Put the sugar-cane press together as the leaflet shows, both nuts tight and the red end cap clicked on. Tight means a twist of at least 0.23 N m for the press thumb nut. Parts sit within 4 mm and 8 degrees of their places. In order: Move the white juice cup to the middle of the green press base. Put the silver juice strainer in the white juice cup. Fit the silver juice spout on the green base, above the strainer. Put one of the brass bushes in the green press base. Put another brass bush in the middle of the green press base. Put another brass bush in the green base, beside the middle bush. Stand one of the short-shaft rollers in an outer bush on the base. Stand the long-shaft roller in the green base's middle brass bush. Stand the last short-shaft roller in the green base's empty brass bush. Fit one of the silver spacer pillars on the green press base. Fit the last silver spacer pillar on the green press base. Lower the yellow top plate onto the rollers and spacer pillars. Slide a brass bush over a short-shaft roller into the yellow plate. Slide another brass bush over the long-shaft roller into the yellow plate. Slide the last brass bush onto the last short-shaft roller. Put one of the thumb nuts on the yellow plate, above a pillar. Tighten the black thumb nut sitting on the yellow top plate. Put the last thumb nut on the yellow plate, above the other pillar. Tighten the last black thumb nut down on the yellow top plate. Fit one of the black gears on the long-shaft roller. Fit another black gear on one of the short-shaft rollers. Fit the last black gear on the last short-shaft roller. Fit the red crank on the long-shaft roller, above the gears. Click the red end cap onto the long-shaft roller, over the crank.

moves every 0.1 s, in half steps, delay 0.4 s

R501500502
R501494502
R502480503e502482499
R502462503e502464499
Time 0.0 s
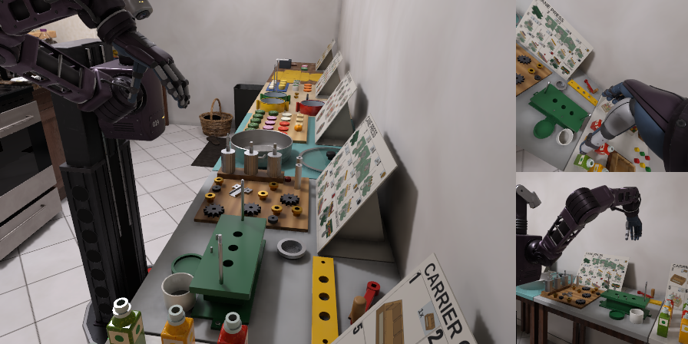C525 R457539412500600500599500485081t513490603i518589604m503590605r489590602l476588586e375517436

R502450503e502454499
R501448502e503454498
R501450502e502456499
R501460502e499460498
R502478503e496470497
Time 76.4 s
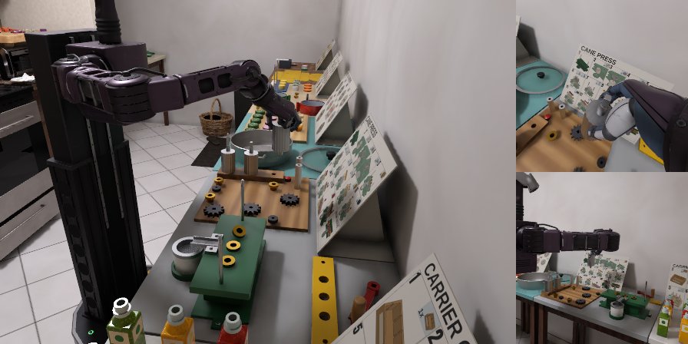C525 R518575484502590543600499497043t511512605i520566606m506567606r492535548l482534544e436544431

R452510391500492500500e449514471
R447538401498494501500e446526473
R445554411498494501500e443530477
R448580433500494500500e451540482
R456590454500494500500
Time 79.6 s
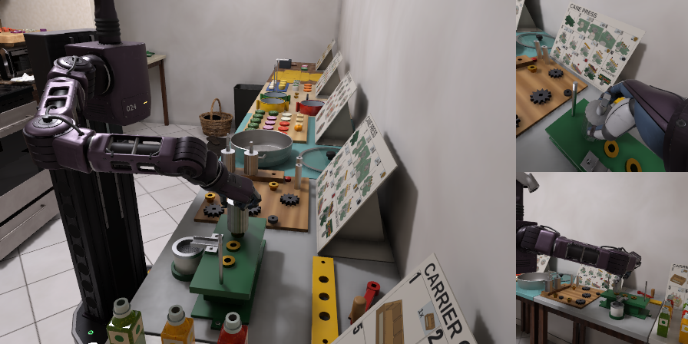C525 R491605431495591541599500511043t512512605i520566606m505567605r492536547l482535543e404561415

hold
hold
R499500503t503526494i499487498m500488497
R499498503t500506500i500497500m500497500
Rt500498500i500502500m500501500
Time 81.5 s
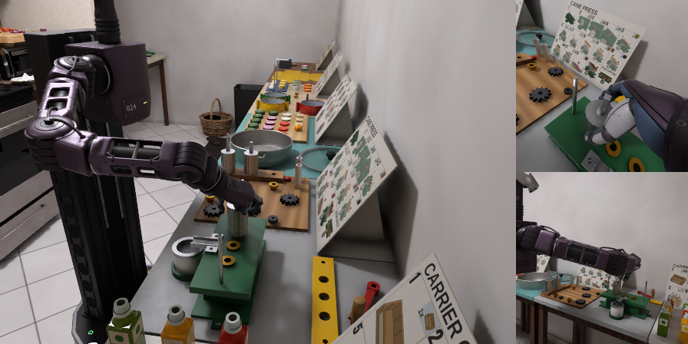C525 R491607431495591541599500511058t512504604i520574605m505575605r492534554l482533548e404562415

R492402564500494500500
R490422593500494500500
R488450613501494502500
R486472625503492501500
R486492630503490501500e527490508
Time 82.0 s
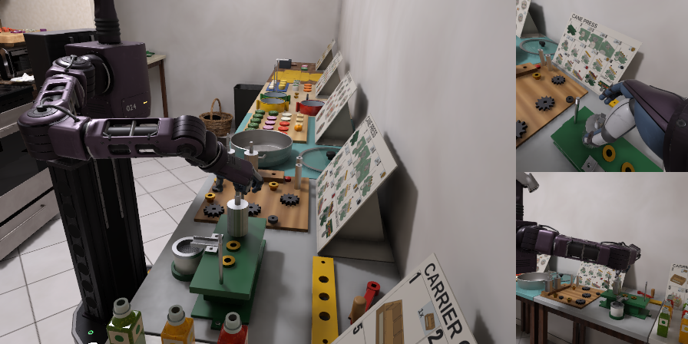C525 R491592434495591541599500513065t512501604i520578605m505578605r492533555l482533550e404555414

R486504630500490500500
R486514630500490500500
R487522627502490499500
R487528627503490501500
R487532624503492501500
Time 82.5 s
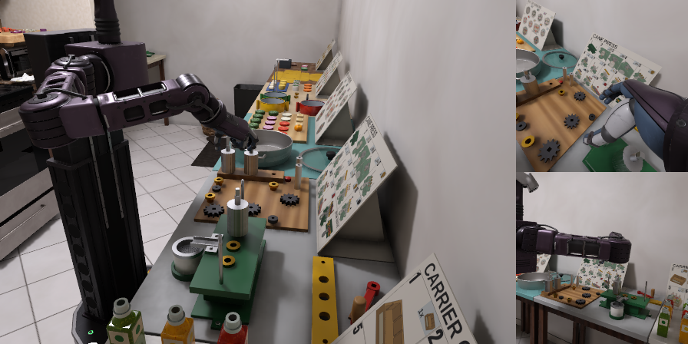C525 R487580462492591541598500519066t512500604i520578605m505578605r492533555l482533550e407550414

R486536625500492500500e572518542
R486538622500492500500e574522550
R485542621500492500500
R487546620502492499500
R488550617502492499500
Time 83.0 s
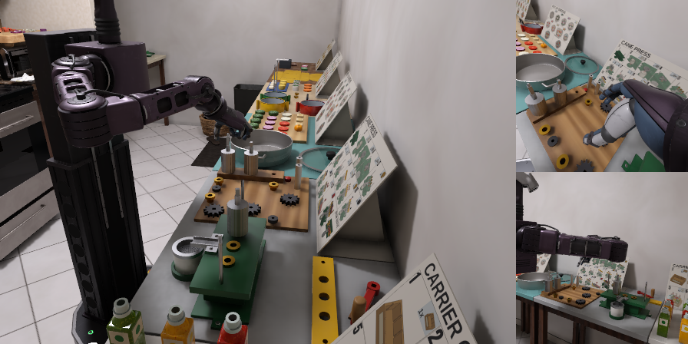C525 R484586495488591541596500527066t512500604i520578605m505579605r492533555l482533550e422553421

R487554611500494500500
R487552599500496500500
R490550579500496500500
R494542554
R496530530
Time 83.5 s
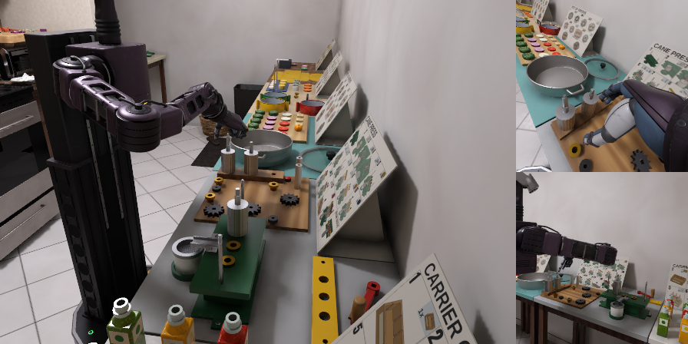C525 R480598526485590540594500534066t512500604i520578605m505579605r492533555l482533550e440562437

R498516513
hold
hold
hold
hold
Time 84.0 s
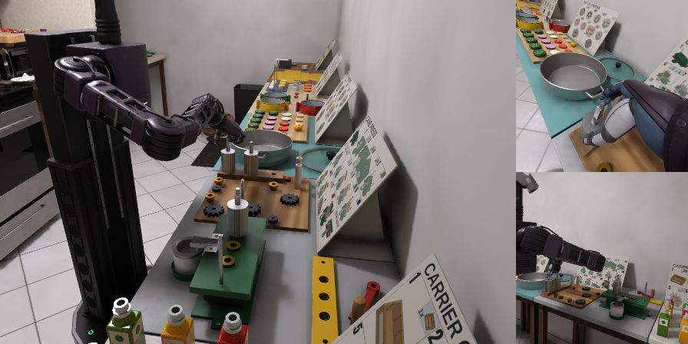C525 R478610544484590539593501537066t512500604i520578605m505579605r492533555l482533550e447573452

hold
hold
R500502500
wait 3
R500512500
R500524500499500498500e496508500
R501530502
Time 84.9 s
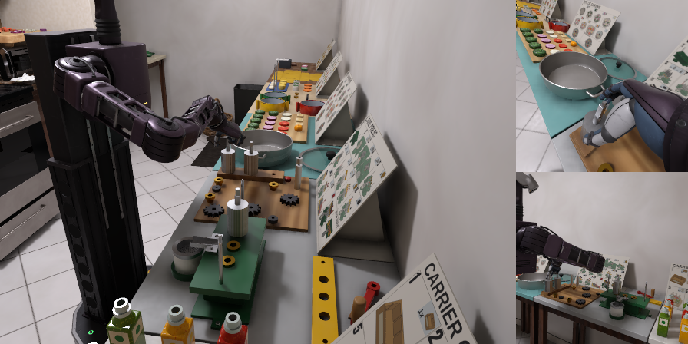C525 R478611544484590540593500537066t512500604i520578605m505579605r492533555l482533550e447574452

R501528502
R501526502
R500524500
R498518501
R498512501t500507500i500494500m500494500
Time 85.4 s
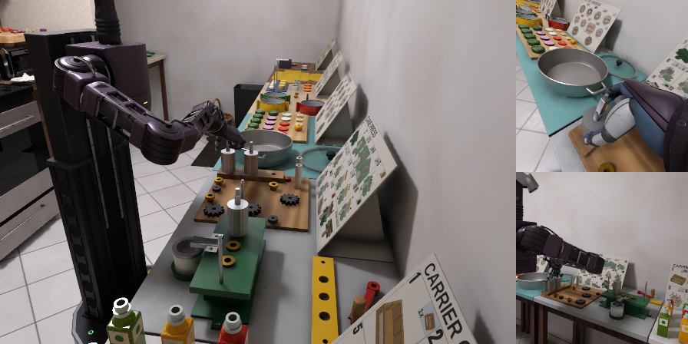C525 R478615544484591539593500537066t512500604i520578605m505579605r492533555l482533550e446576452

R501506502t500513500i500488500m500488500
Rt500513500i500488500m500488500
Rt500512500i500488500m500488500
R499500503t500501500i500497500m500497500
Rt501514498i499494499m500495498r500501499l500500499
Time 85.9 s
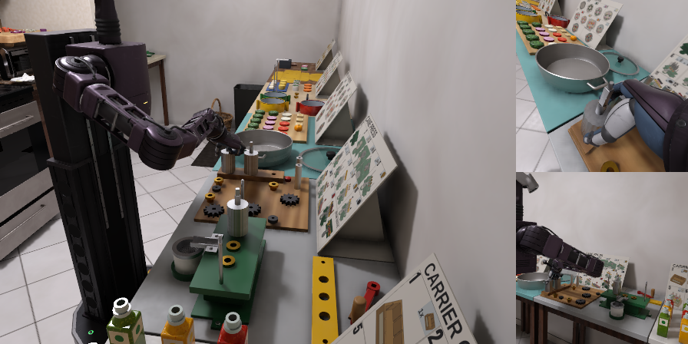C525 R478620544484591539593500537059t512503604i520575605m505575605r492533555l482533550e445579452

Rt502528494i498488498m500489496r500500498l500500498
Rt503537489i498483497m500485495r500500497
Rl500500498
Rt504536488i499480496m500482495r500500498l501500498
Rr500500498
Rr500500498l500500498
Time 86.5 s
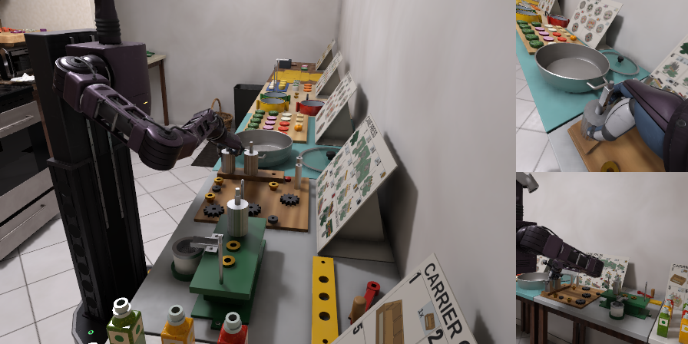C525 R478620544485591539593500537043t512511604i520567605m505567605r492534554l482533549e445579452

hold
R499496503r500500498l500500498
R499476503
R499452498
R495430480r499501499l500501499
R491420452500502500500e493440451
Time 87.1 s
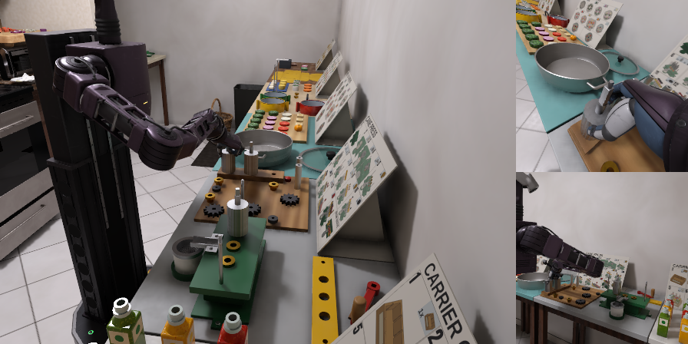C525 R478620544484591539593500537042t512512604i521567605m506567605r492533550l482533546e445579452

R489428419500504500500e469440425
R485440392500504500500e443444408
R481454377500504500500t506536488r500501499l500501499e422452402
R480462376500506500500e407454405
R482468375500508500500e400452416
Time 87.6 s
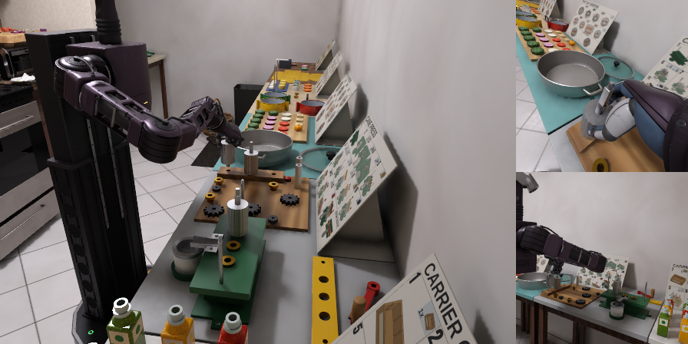C525 R477607537485591539593500536042t511512604i521567605m506567605r491534548l482534544e443568443

R482470375500508500500
R482474375500508500500
R481476373500508500500
R481478373500508500500
R483478372500508500500
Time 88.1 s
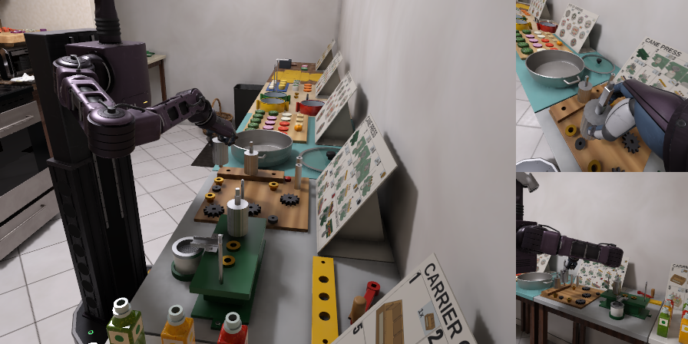C525 R474597505488591540595499531042t512512604i521567605m506567605r492535547l482535543e419557420

R483478372500508500500
R483478372498510501500
R482480375498510501500
R483480372500508500500
R483480372500508500500
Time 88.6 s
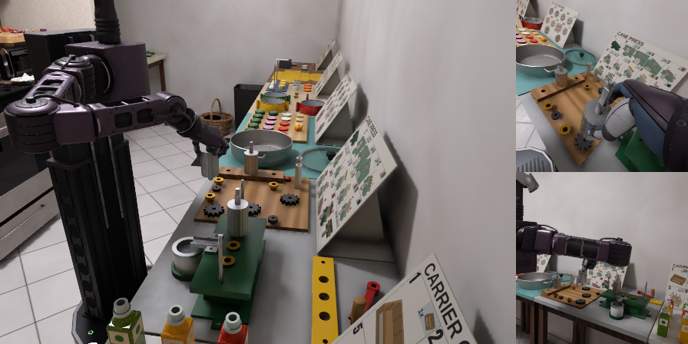C525 R470592475491591541597499524042t512512604i521567605m506567605r492535547l482535543e397552412

R483480372498508501500e470488501
R482478375498506501500e484486500
R482478379500506500500
R485478392
R487480408498504501500
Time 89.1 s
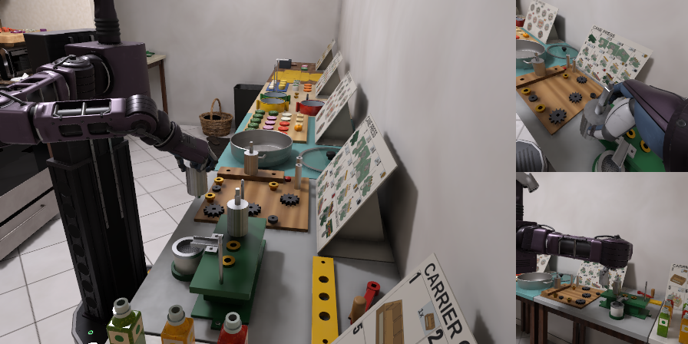C525 R466587441494590542599499517042t512512604i521567605m506567605r492535547l482535543e380550411

R492484433
R495488459
R497490483t506536488i497480496r500501499
hold
hold
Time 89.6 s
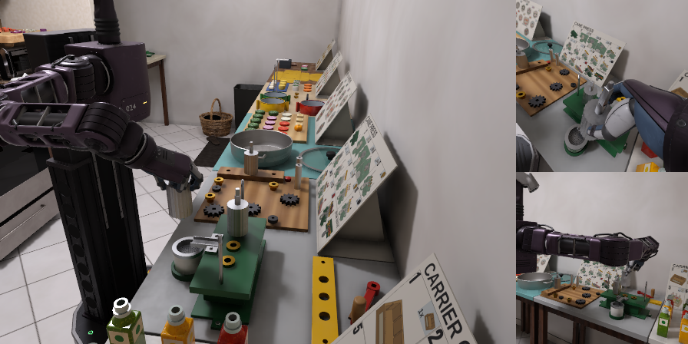C525 R462583408496590542599499512042t512512604i521567605m506567605r492535547l482535543e380548411

hold
hold
hold
R498494505
hold
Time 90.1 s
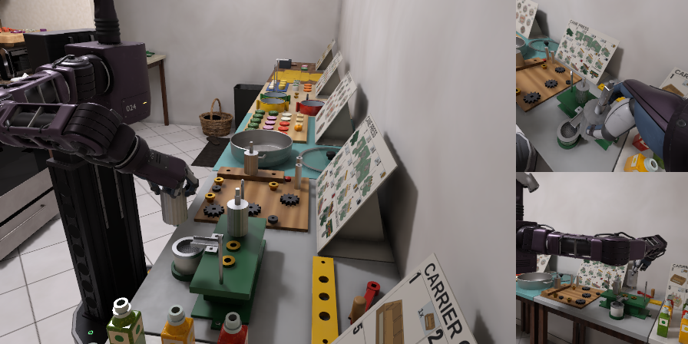C525 R461582404496591542599500512042t514512604i520567605m506566605r492536547l482535543e381548411

hold
hold
B500499505
Rt503536488m499483495 B501495518
B502490536
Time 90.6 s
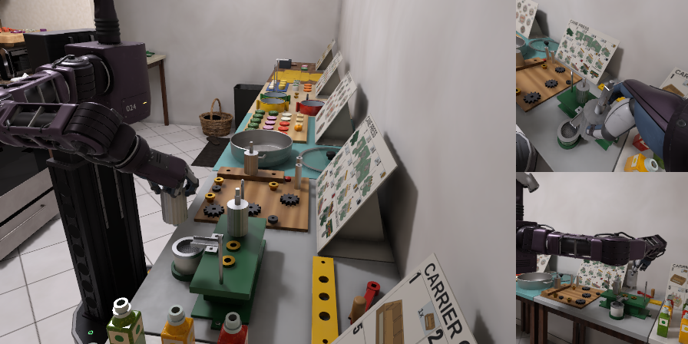C525 R461582405495591542599500512042t514512605i520567605m506566605r492536547l482535543e381548411

B503485551
B504483559
B504483559
Rt502536488 B503485551
B502489538
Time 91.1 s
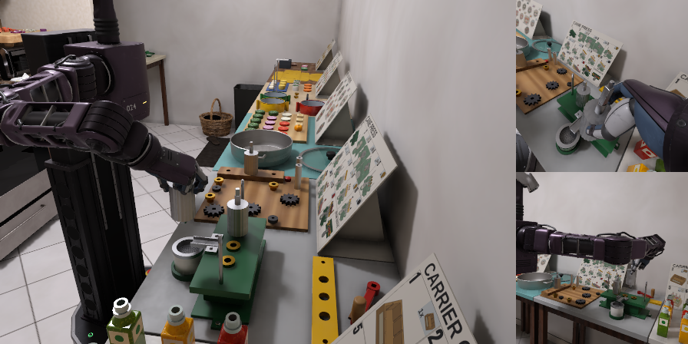C525 R467581407493591541599500517042t514512604i520567605m505566605r492536547l482535543e387548409

B501495520
hold
hold
hold
hold
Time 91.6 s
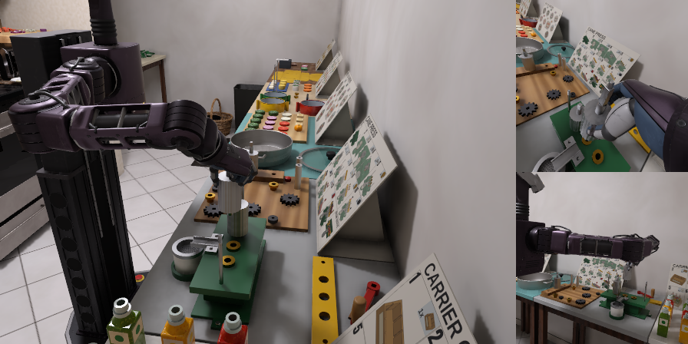C525 R489582417485591540593500536042t513512604i519567605m505566605r492536547l482535543e410548403

hold
R499496503
hold
hold
hold
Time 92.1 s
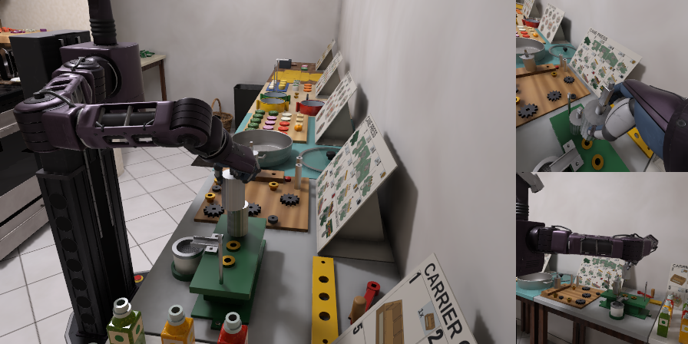C525 R490582418485591539593500537042t512512604i519567605m505566605r492536547l482535543e411548403

R497510499
R494530497
R494560497
R497580499
R498570501
